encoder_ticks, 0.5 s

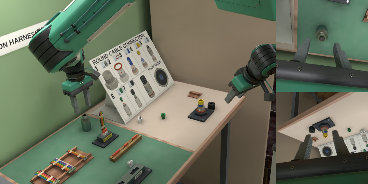R joints -8 28 -79 119 -36 -85 81, 210 -56 955, 56 -1 -83, 0 100 -1, 45. L joints 39 40 -65 70 58 -68 48, 588 357 907, 0 -1 -100, -36 93 0, 51. Torso joints 945. Base. Camera -498 709 1528, 78 -43 -46, -52 -85 -9
1962,2367,1153,3404,1636,1083,2975,45,2494,2508,1313,2840,2713,1276,2592,51,945,0,0,2048

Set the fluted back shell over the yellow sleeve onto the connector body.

1962,2367,1153,3404,1636,1083,2975,45,2492,2503,1312,2835,2708,1281,2594,51,945,0,0,2048
